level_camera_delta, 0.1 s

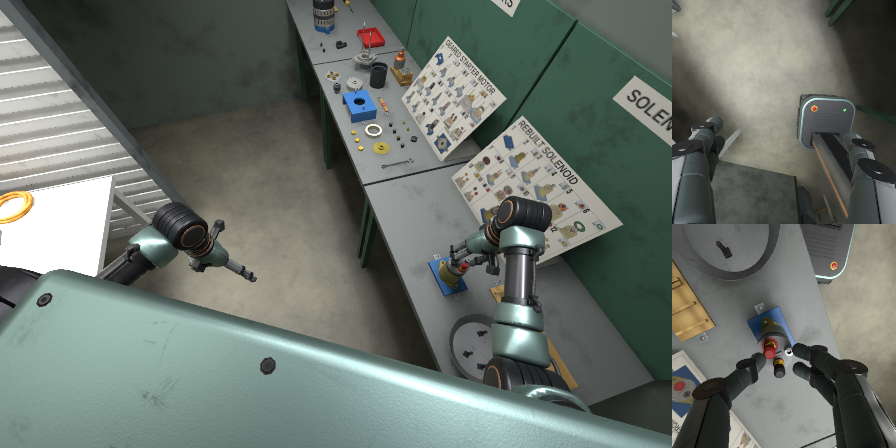R 346 698 290, -9 100 1, -99 -9 8, 29, tips 0 -29 149, 12 17 147, -12 17 147. L -288 680 254, 0 100 0, 97 0 -25, 126, tips 0 75 145, 12 -74 147, -12 -74 147. Base. Camera 1660, 0 86 50, 100 0 0

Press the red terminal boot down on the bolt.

R499498499500500500491t500510497i500501500m500500500 L500500499500500500500 B500500500
